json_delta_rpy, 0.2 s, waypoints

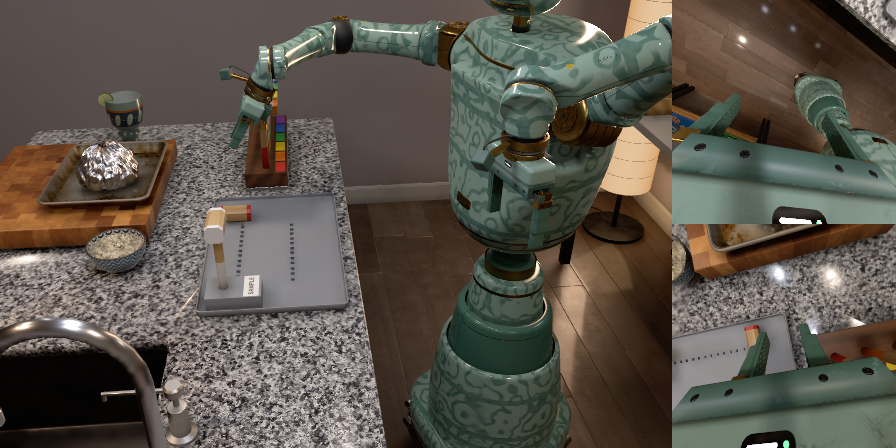R 601 -314 174, 47 -14 -87, -28 -96 1, 42. L 297 402 273, 0 0 -100, 0 -100 0, 110. Base. Camera 869 1189 837, -28 -81 -52, -94 34 -2

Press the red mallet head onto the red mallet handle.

{"right": {"position": {"x": 17.5, "y": 36.2, "z": -37.4}, "rotation": {"roll": 0.0, "pitch": -0.9, "yaw": 0.4}}, "left": {"position": {"x": 0.2, "y": 0.4, "z": -0.5}, "rotation": {"roll": -0.1, "pitch": -0.1, "yaw": 0.0}}, "base": {"forward": -0.3, "left": -0.6, "turn_left": 0.0}}
